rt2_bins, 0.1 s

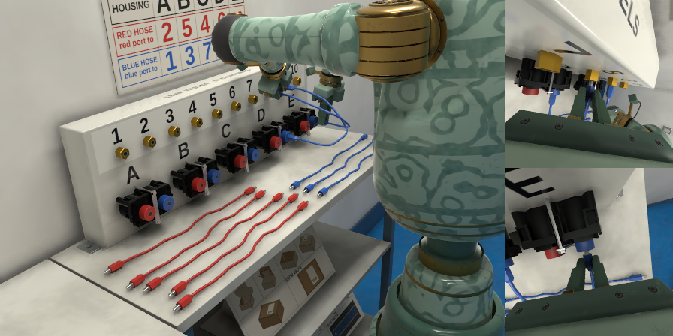R 496 -346 84, 19 0 -98, 0 -100 0, 15. L 550 -183 207, 36 -63 -69, -1 -74 67, 14. Base. Camera -215 914 554, 57 -72 -40, -80 -60 -6

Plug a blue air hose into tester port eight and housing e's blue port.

0 128 128 128 128 128 128 254 128 128 128 128 128 128 254 128 128 128
